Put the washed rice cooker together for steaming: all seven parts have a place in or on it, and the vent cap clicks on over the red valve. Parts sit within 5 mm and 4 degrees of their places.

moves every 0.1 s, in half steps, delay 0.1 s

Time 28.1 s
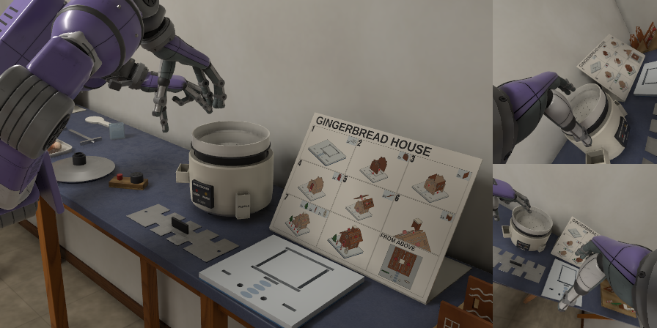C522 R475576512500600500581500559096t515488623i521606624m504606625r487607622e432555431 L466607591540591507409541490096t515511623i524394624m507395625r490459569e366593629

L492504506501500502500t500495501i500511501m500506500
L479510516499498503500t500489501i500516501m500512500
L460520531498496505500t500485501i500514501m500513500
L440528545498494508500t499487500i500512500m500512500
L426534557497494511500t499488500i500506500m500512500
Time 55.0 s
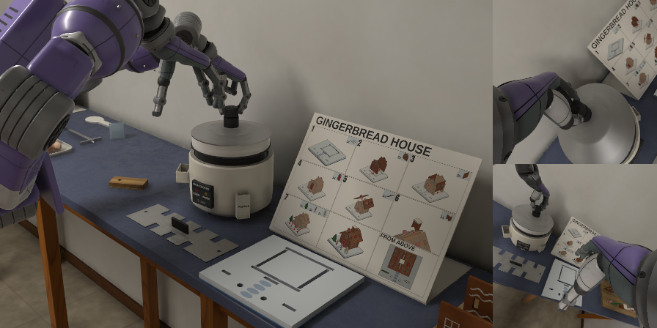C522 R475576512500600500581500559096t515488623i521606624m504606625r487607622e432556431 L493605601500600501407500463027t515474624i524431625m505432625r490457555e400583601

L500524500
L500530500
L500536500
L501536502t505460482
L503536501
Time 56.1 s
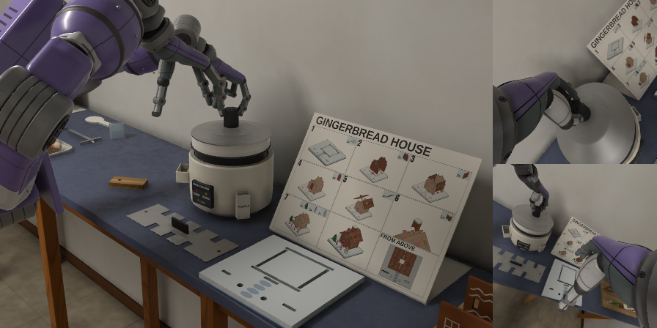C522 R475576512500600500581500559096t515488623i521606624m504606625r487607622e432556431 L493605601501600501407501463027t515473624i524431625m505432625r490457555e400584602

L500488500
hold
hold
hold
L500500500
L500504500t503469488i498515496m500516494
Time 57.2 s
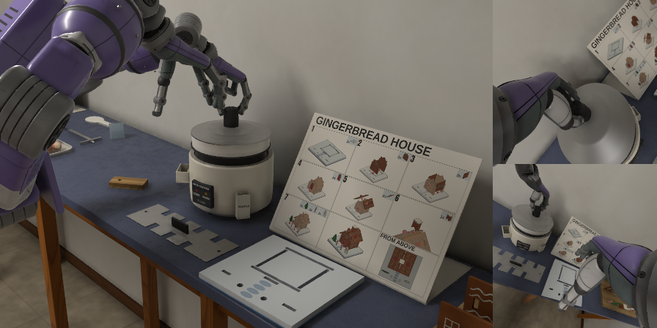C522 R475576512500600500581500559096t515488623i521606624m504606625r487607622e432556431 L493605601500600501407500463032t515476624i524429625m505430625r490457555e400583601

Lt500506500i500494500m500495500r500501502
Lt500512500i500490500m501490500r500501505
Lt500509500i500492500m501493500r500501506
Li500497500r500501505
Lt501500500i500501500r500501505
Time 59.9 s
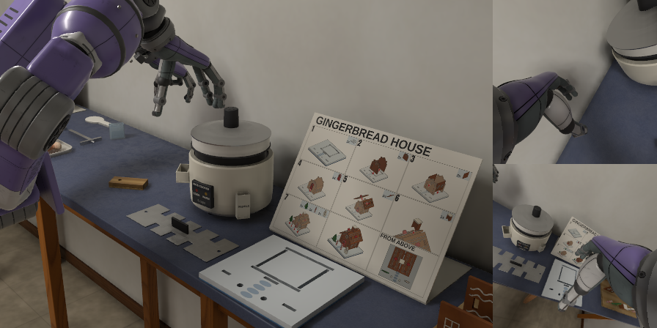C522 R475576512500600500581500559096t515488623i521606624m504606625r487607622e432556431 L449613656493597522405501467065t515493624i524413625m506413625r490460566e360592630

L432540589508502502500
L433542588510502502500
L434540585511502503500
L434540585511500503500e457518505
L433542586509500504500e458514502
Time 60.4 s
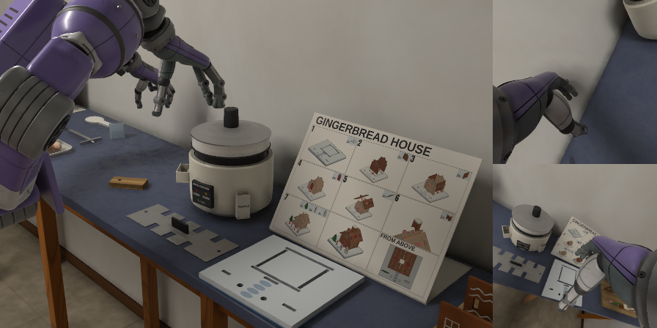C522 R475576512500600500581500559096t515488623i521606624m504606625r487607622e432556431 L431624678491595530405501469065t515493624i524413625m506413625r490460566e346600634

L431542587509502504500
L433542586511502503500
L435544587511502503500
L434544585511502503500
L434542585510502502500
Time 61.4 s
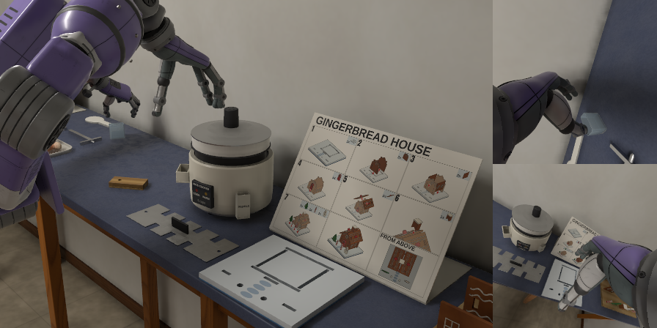C522 R475576512500600500581500559096t515488623i521606624m504606625r487607622e432556431 L396645721487588546404500473065t515493624i524413625m506413625r490460566e338609634

L484510520
L495502507
hold
hold
hold
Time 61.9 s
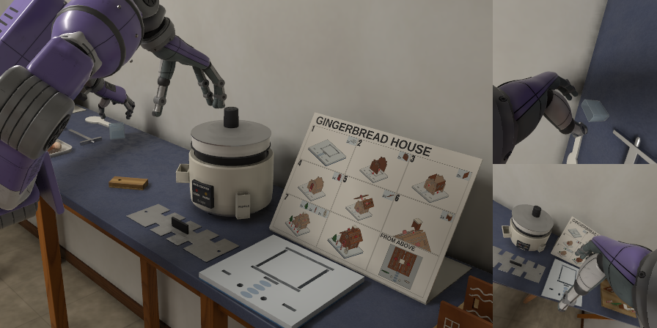C522 R475576512500600500581500559096t515488623i521606624m504606625r487607622e432556431 L392648726486587548404500473065t515493624i524413625m506413625r490460566e341610634

hold
L500508500
L500518500500498500500
L500534500502494499500e492508502
L501544502502492499500t500496500i500503500m500503500e490510498
L500540500t500494500i500506500m500505500
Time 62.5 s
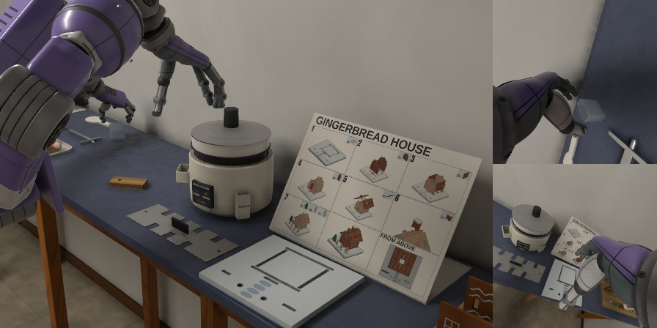C522 R475576512500600500581500559096t515488623i521606624m504606625r487607622e432555431 L392652726485587548405500470065t515493624i524413625m506413625r490460566e340611634

L500530500t500494500
L500512500t500495500i500505500m500505500
Lt500496500i500505500m500505500
Lt500496500i500505500m500505500
Lt500496500i500505500m500505500
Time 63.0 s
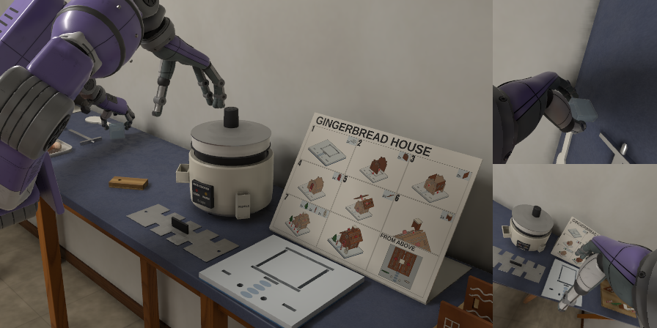C522 R475576512500600500581500559096t515488623i521606624m504606625r487607622e432556431 L392658726485586548405500469049t515486624i524421625m506421625r490460566e340613634

Lt500501500i499500500m500505500
Lt500498500i500501500m500501500
L500498500t501490499i499504500m500503499r500500498
L501488497500502500500t501483498i500507499m500505498r500500497
L502474492499506498500t501482497i499508499m500508498
L511464469501516497500t501482497i499510499m500509498r500500497
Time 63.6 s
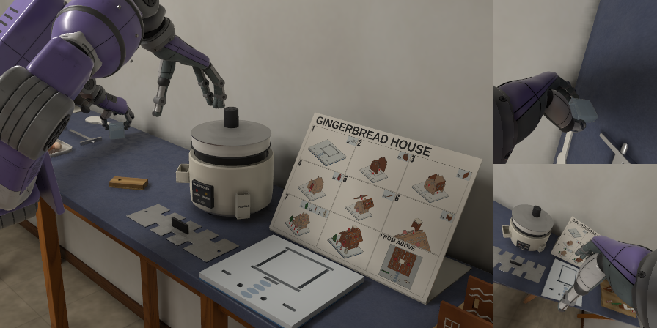C522 R475576512500600500581500559096t515488623i521606624m504606625r487607622e432556431 L392657726485586548405500469046t515484624i524423626m506423625r490460564e340613634

L521462446503526496500r500500497
L527466424503534494500i499510498
L530472416502538492500m500509498r500500497
L533478412502540492500
L533480412503540494500
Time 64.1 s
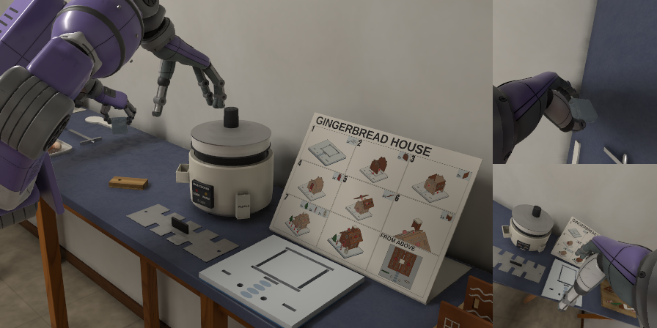C522 R475576512500600500581500559096t515488623i521606624m504606625r487607622e432556431 L398648712500586552400505492045t515484624i523424625m506424625r490459560e326611633

L534482411503538494500r500499497
L535482409502538492500
L535484409502540492500
L534486411502540492500r500499499
L534486411503540494500e486496496
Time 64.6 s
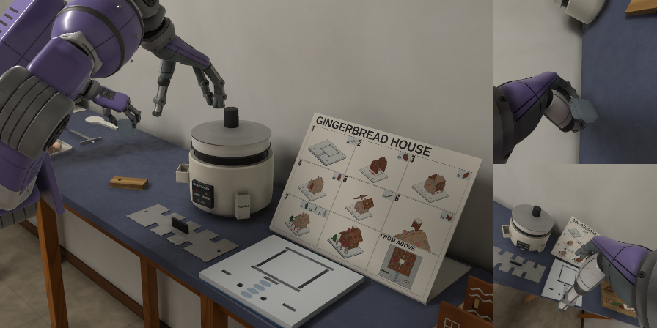C522 R475576512500600500581500559096t515488623i521606624m504606625r487607622e432556431 L408643690523583551404510526045t515484624i523424625m506424625r490458556e316611630

L535488413502538495500e492494498
L536486410502540492500
L534488411502540492500
L534488411503540494500
L537490412503540494500
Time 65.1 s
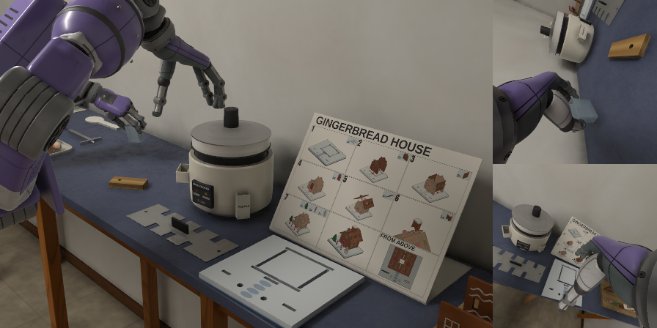C522 R475576512500600500581500559096t515488623i521606624m504606625r487607622e432556431 L418640667544579543419514557045t515484624i523424625m506424625r490458556e314611629

L538490414503540494500
L536488415501538493500
L538488414501538493500e530500509
L539490416503538494500e534502509
L542488417505538493500
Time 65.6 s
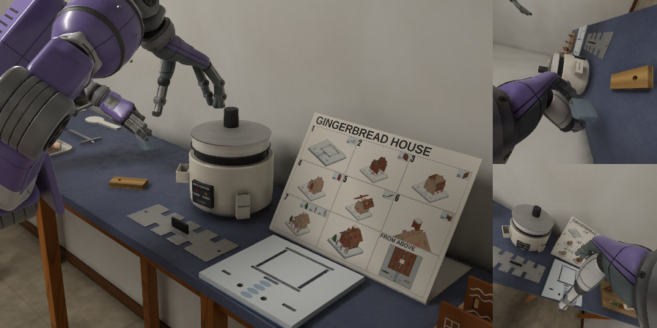C522 R475576512500600500581500559096t515488623i521606624m504606625r487607622e432556431 L429637645560575527444516581045t515484624i523424625m506424625r490458556e319612631

L543488416503538494500
L544490417503540494500
L546490421503538494500
L551490421502538492500e571506505
L553490424502538492500
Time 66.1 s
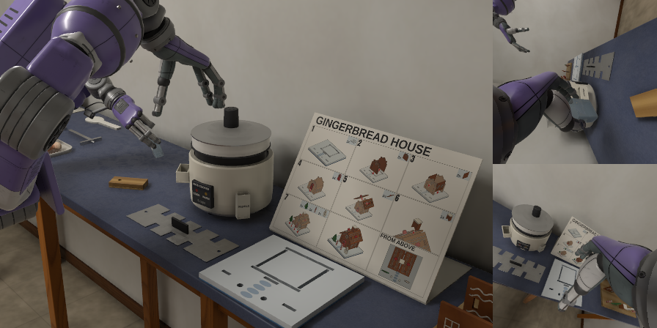C522 R475576512500600500581500559096t515488623i521606624m504606625r487607622e432556431 L441634623571570507476515596045t515484624i523424625m506424625r490458556e333615633

L556490431503538494500
L560492438503536494500
L553494456502528495500
L543496475503520496500
L522498490
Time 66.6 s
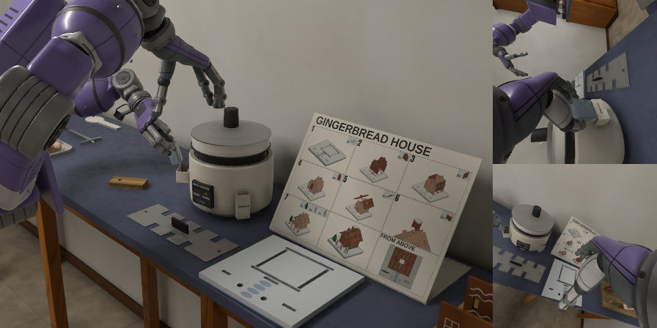C522 R475576512500600500581500559096t515488623i521606624m504606625r487607622e432556431 L455631606573566486507513599045t515484624i523424625m506424625r490458556e354617633

L510498497
hold
hold
hold
L500508500
L502514499
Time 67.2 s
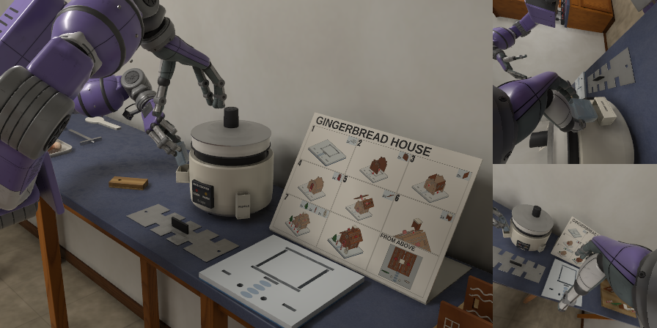C522 R475576512500600500581500559096t515488623i521606624m504606625r487607622e432556431 L459631604573566484511512599045t515484624i523424625m506424625r490458556e358617632

L502516499e503498501
L503510501
L501506506501500502500
L499504507501500502500
L500504500509498500500
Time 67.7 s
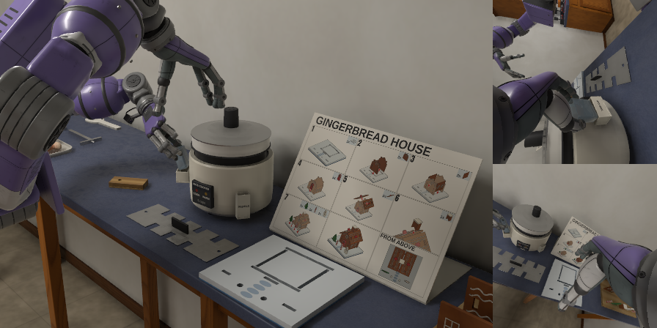C522 R475576512500600500581500559096t515488623i521606624m504606625r487607622e432556431 L459634605573567484511512599045t515484624i523424625m506424625r490458556e358617632

L499504494518494500500
L498504492519494501500
L497502495514496509500
L507504496507498526500
L518504495506500540500
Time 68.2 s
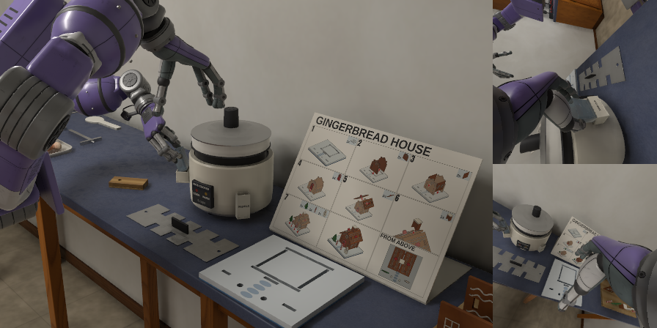C522 R475576512500600500581500559096t515488623i521606624m504606625r487607622e432556431 L458635604570571494508501600045t515484624i523424625m506424625r490458556e358615632

L516504496504500532500
hold
hold
hold
hold
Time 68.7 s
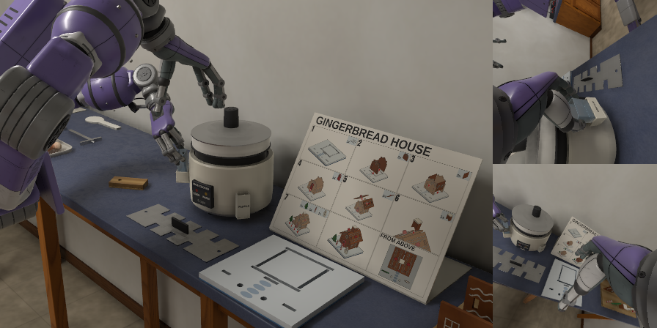C522 R475576512500600500581500559096t515488623i521606624m504606625r487607622e432556431 L460636604557582495508501600045t515484624i523424625m506424625r490458556e367610630

L500500500
L500500500501500502500
L503504501501500506500
L508508498501500511500
L509514500502500512500
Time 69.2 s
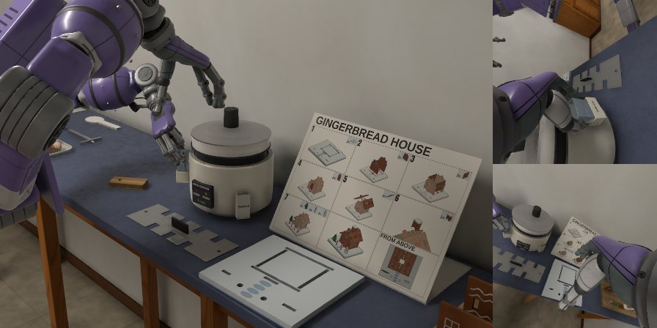C522 R475576512500600500581500559096t515488623i521606624m504606625r487607622e432556431 L461637604555584495508500600045t515484624i523424625m506424625r490458556e368610630

L508514498501500511500t501486498i500507499m500507498r500499500
L504514500t500495500i500502500m500502500r500499500
L502510499t500501500i500499500m500499500r500501500
L500506500t500501500m500499500r500501500
L500502500t500501500i500498500m500498500
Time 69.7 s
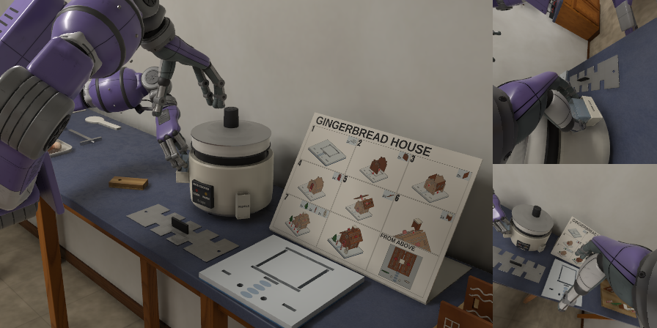C522 R475576512500600500581500559096t515488623i521606624m504606625r487607622e432556431 L462640603550587496508500600048t515486625i524423625m506423626r490458556e372610628

Lt500502500i500498500m500498500
Lt500505500i500494500m500494500r500500502
Lt500506500i500494500m500493500r500501505
Li500495500r500501505
Lt500502500r500501506
Lr500501505
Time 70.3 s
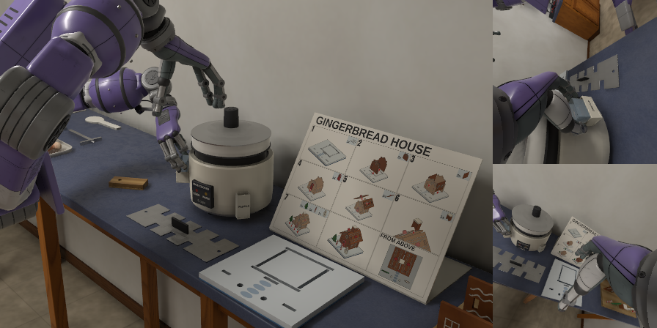C522 R475576512500600500581500559096t515488623i521606624m504606625r487607622e432556431 L462640603550587496508500600061t514491625i524416625m506415626r490459560e372610628

L496488500r500501504
L489472501e493480504
L478456510r500500501
L465450519
L447470537
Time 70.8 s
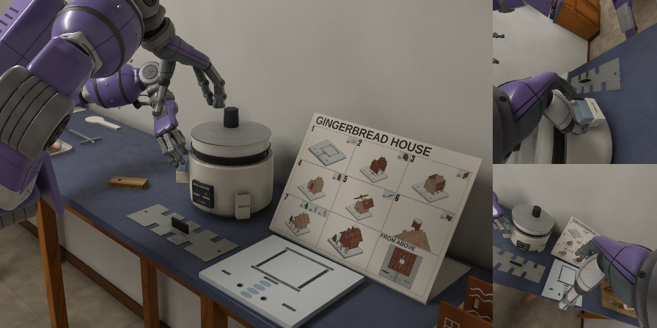C522 R475576512500600500581500559096t515488623i521606624m504606625r487607622e432556431 L460635604550587496508500600062t514492625i524415625m506415625r490460566e370607629

L432496555
L426518565e427510521
L425526567e430512517
L433528561e436512512
L441526554e450510509
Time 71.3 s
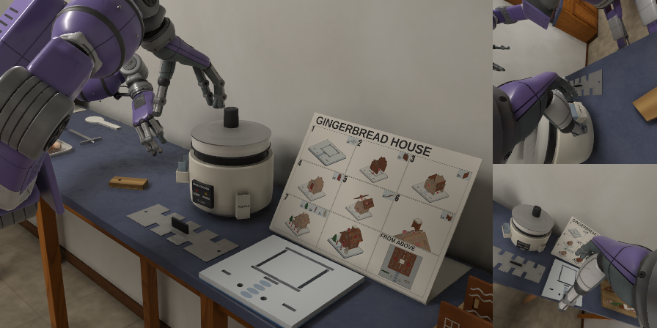C522 R475576512500600500581500559096t515488623i521606624m504606625r487607622e432556431 L443634617550586496508500600062t514492625i524415625m506415625r490460566e355608633

L455524540
L469516528
L485508515
L494504506
hold
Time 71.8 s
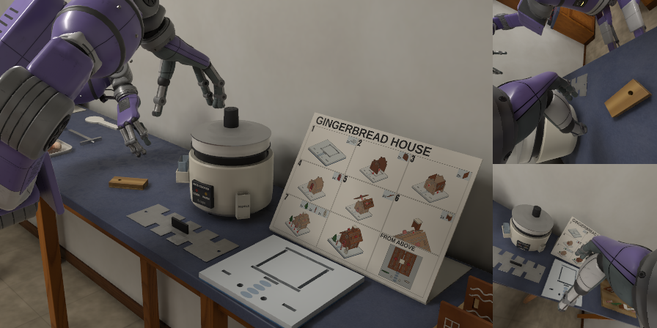C522 R475576512500600500581500559096t515488623i521606624m504606625r487607622e432556431 L432639626550586496508500600062t514492625i524415625m506415625r490460566e345610634

hold
hold
B500502500
B499505499
B498509497
B496513496
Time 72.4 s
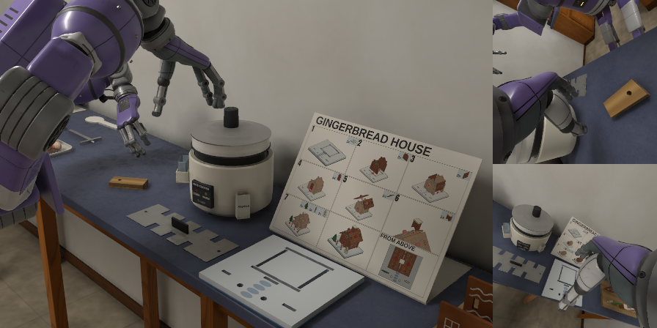C522 R475576512500600500581500559096t515488623i521606624m504606625r487607622e432556432 L432639626550587496508500600062t514492625i524415625m506415625r490460566e345610635

B496517495
B495520495
B494524494
B493527493
B493530492
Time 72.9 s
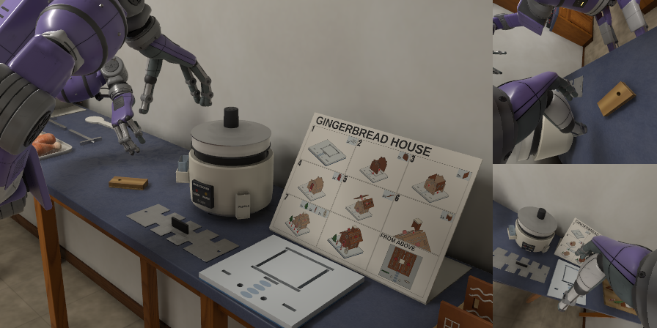C522 R467576516500600500582500558096t515488623i521606624m504606625r487607622e423556436 L427639631550587495509500600062t514492625i524415625m506415625r490460566e340610641

B493533491
B492535491
B491537490
B491538489
B491539489
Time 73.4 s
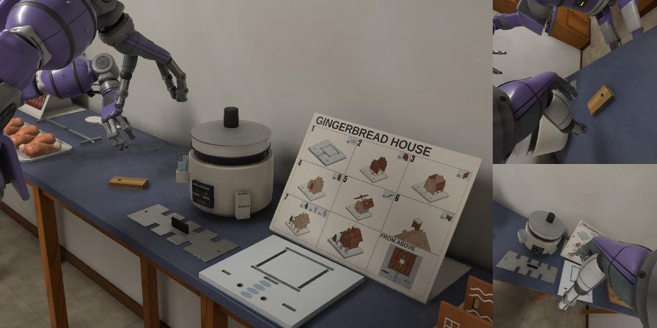C522 R454576524500600500583500555096t515488623i521606624m504606625r487607622e408556446 L418639640549587493513500599062t514492625i524415625m506415625r490460566e331610653

B491540489
B490542489
B490541489
B490541489
B491540489
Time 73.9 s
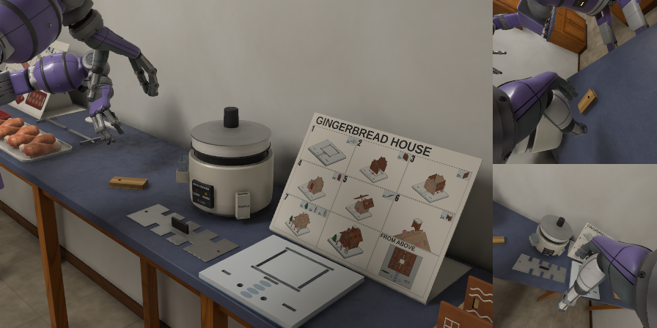C522 R439576534500600500586500552096t515488623i521606624m504606625r487607622e389556457 L407639651549587491517500599062t514492625i524415625m506415625r490460566e321610667

B491539490
L502500499 B491538490
B491536490
B492533491
B493531492
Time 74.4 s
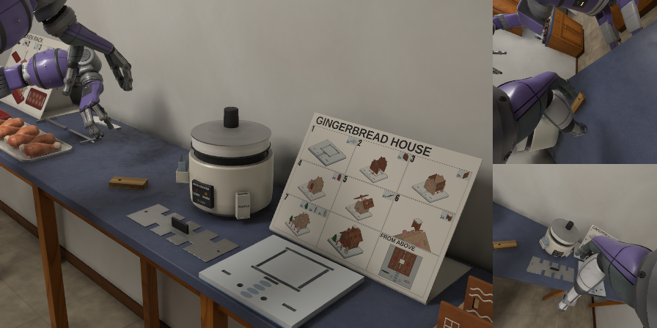C522 R424576544500600500587500549096t515488623i521606624m504606625r487607622e372556469 L397639663549587490520500598062t514492625i524415625m506415625r490460566e312610682

B494528493
B494524493
B495521494
B496518495
B497514496
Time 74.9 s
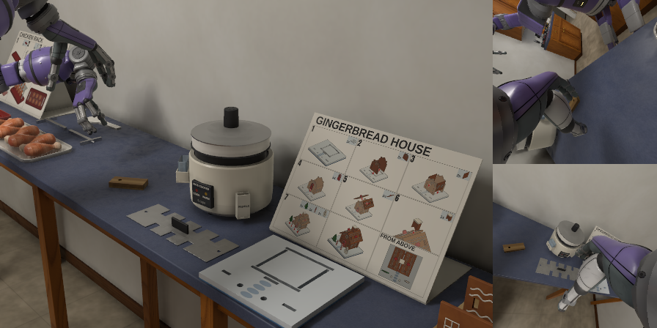C522 R415576552500600500589500546096t515488623i521606624m504606625r487607622e361556478 L390639671549587488523500597062t514492625i524415625m506415625r490460566e305610692

B497510497
B498506499
hold
hold
hold
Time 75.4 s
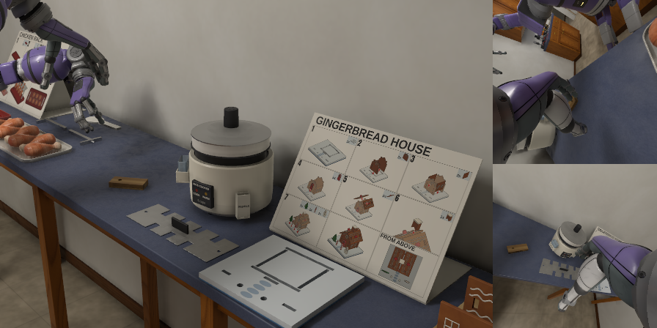C522 R411576554500600500589500546096t515488623i521606624m504606625r487607622e357556481 L388639674548587488524500597062t514492625i524415625m506415625r490460566e303610696

hold
hold
hold
Lt500501500i499498500m500502499
Lt500506500i497492501m499516493
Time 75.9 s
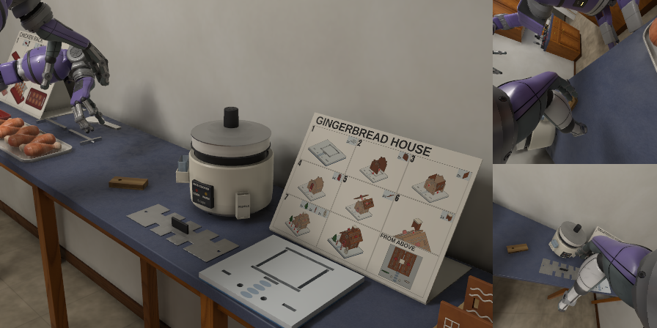C522 R412576554500600500589500546096t515488623i521606624m504606625r487607622e357556481 L388639673548587488524500597062t514492625i524415625m506415625r490460566e303610695

Lt500513500i494485500m499536475
Lt501517499i494483499m500537458
Lt501514498i498488498m499523459
Li498493498m500508479
Li497498499m501502493
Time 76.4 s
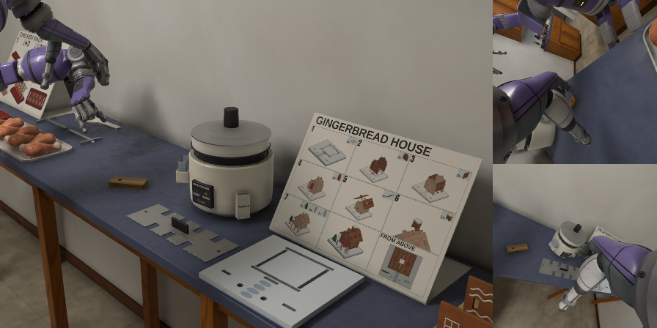C522 R412576554500600500589500546096t515488623i521606624m504606625r487607622e357556481 L388639673548587488524500597070t515510624i518395624m505456580r490460566e303610695

Lm501500496
Lt500498501i498501500
L499502507498494501500t500489501i499505501
L498504517496486502500t500485501i500510501m500500499
L495506530493478504500t500486498i500510500
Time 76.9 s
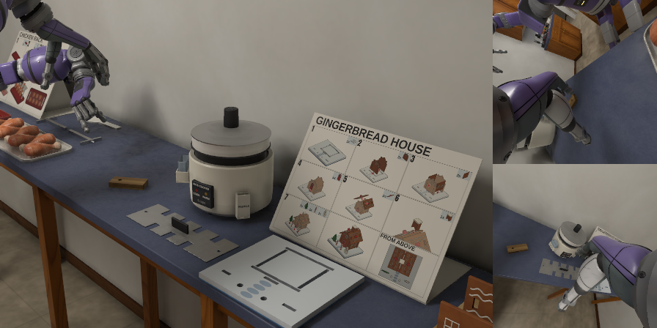C522 R412576554500600500589500546096t515488623i521606624m504606625r487607622e357556481 L388639674548587489521501598061t515505624i515402626m507456575r490460566e303610696

L493508538491470505500t500490493i500507499
L492510545489464506500t500489486i500508491
L491512548489462506500t500490485i500511484
L491510548488462504500t501490489i501511484
L491510548488462504500t500495495i501509490
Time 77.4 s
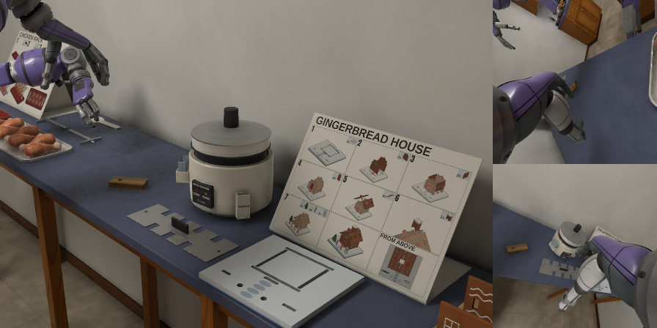C522 R412576554500600500589500546096t515488623i521606624m504606625r487607622e357556481 L386642685547588495492510599032t516486610i515420614m506456574r490460566e296612697

L493510547489464506500i500503496
L493512547488464507500t500497499i500502499
L493512547488464507500t500498499i500502499e473498501
L491512548489462506500t501496499i501505499m500500498r500500499e471494502
L493510547489462506500t500501500i500501500m499500500r500500501
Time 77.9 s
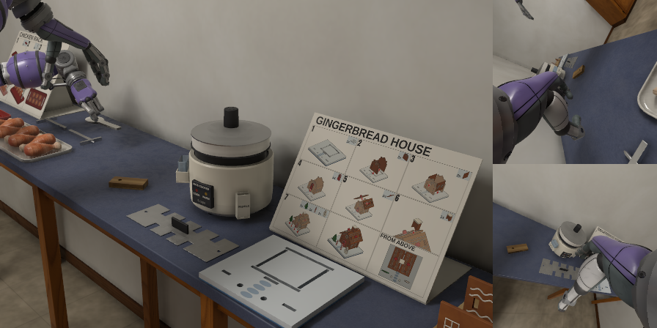C522 R412576554500600500589500546096t515488623i521606624m504606625r487607622e357556481 L383644697543590500460519590023t516480606i516426607m506456574r490460566e288613697

L493512547489462506500t500497499i500503499m500500499r500500499
L493510547489462506500t500500501i500499501m500500501r500500501
L491510548489462506500t500499500i500503500r500500499
L493510547489464506500i500499501r500500501
L493512547489464506500
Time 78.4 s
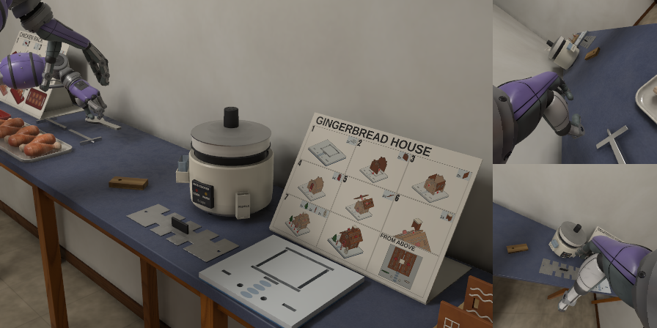C522 R411576554500600500589500546096t515488623i521606624m504606625r487607622e357556481 L381647709538592504432524569020t516478606i517429607m506456574r490460565e283612697

L493512547489464506500
L491512548489462506500
L494510548489462506500
L493510547489464506500
L494510548489462506500
